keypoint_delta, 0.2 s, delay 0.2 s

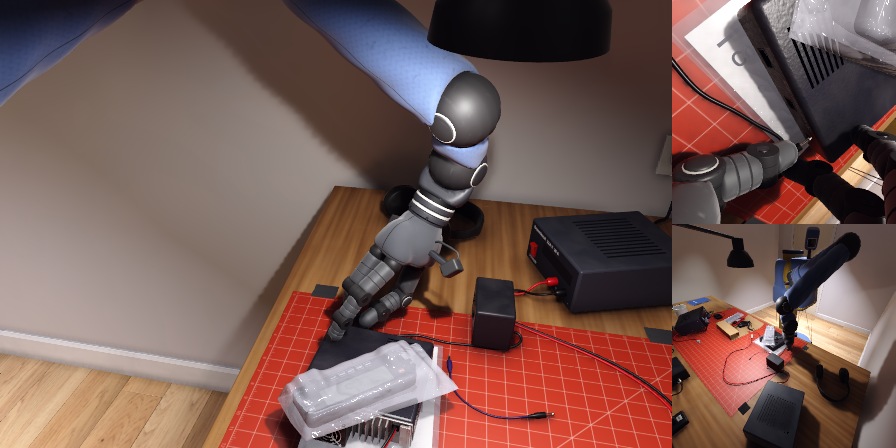R 44 539 648, -46 87 -20, -68 -48 -55, 17, tips 0 0 169, 15 72 184, -15 7 174. Camera 571, 0 50 87, 100 0 0

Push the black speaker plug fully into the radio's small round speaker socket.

R487499511513497469533513486t500523481i500487502m500482492
